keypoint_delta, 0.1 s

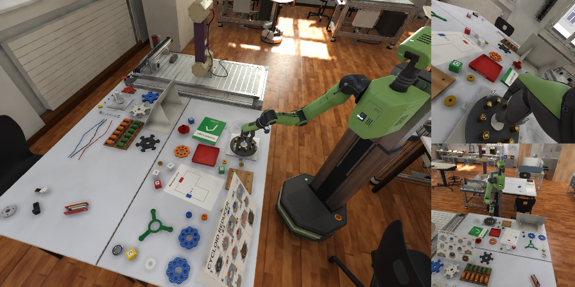R 222 947 904, 0 100 0, -96 0 27, 8, tips 15 30 125, 16 64 126, 6 43 74, -10 40 66. Base. Camera 1789, 2 74 67, 100 -3 0

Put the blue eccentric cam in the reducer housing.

R500500500496500501505500498t500500500i500500500m500500499r500500499 B501500500
